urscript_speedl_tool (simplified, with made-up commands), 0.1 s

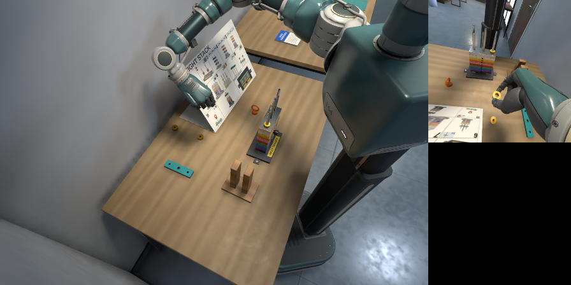R -45 655 627, 25 94 23, 69 0 -73, 8, tips 16 30 125, 15 61 125, 7 45 63, -11 43 56, -22 42 51. Base. Camera 868, -3 82 57, 100 4 0

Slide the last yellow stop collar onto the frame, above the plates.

speedl(in_tool([0.090, 0.048, -0.070, -0.50, 0.00, 1.38]), a=5)
rq_move(255)
set_thumb([0.000, -0.015, 0.005])
set_index([-0.001, 0.015, 0.005])
set_middle([0.000, 0.000, 0.000])
set_ring([0.000, 0.000, 0.000])
set_little([0.000, 0.000, 0.000])
set_base([0.000, 0.000, 0.00])
